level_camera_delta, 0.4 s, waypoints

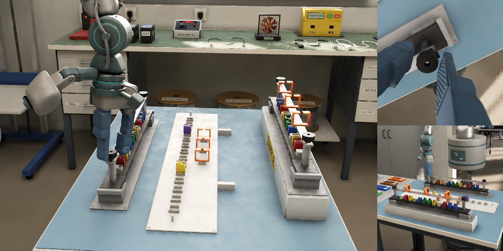R -174 396 814, -10 99 -8, -73 -13 -67, 33. Base. Camera 504, 0 38 93, 100 -1 0

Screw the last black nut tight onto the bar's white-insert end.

R507502498500439500500 B500500500
